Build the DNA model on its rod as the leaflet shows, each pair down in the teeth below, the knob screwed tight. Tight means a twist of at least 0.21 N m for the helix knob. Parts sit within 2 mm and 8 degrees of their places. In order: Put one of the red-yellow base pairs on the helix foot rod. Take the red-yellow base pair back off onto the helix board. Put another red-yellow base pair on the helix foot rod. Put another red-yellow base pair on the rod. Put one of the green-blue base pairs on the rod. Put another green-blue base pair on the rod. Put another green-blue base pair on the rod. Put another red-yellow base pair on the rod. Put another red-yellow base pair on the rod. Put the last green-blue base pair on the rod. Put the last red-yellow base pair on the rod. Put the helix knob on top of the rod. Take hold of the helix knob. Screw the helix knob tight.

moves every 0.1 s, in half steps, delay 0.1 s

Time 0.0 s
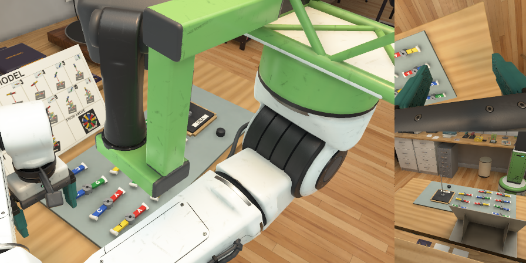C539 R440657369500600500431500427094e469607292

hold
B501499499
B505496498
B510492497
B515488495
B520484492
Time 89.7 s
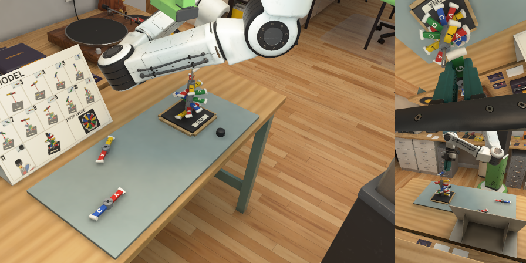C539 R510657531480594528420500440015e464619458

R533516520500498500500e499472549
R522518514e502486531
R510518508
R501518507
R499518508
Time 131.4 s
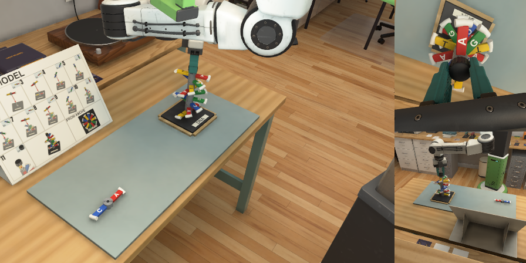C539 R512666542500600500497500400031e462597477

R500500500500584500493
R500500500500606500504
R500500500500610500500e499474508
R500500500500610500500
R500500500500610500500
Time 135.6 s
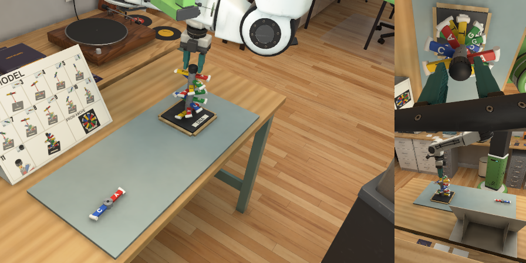C539 R512666542500600500594500467042e462578483

R501458498500500500515
R503434493e498450490
R508420482500500500524
R518426457
R525444439500500500510
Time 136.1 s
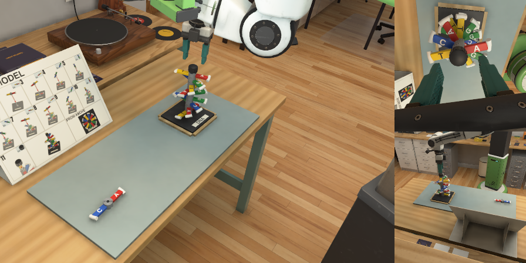C539 R513654540500600501594500467060e461570481

R524466441
R518480456
R510490476
hold
hold
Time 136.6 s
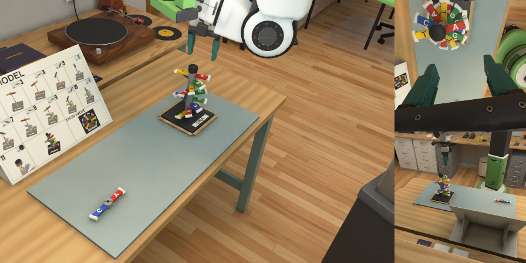C539 R518645528500600501594500467070e459564474

hold
hold
hold
hold
hold
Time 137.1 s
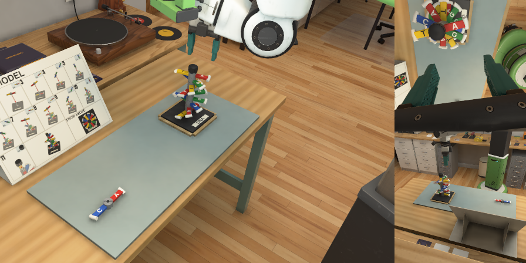C539 R518645528500600501594500467070e459564474

hold
hold
hold
hold
hold
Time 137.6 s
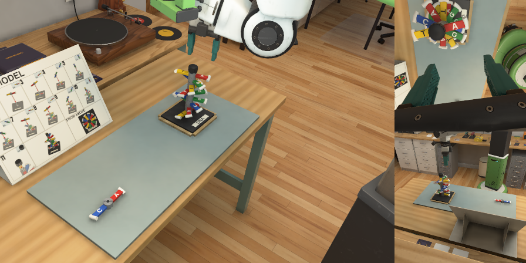C539 R518645528500600501594500467070e459564474

done
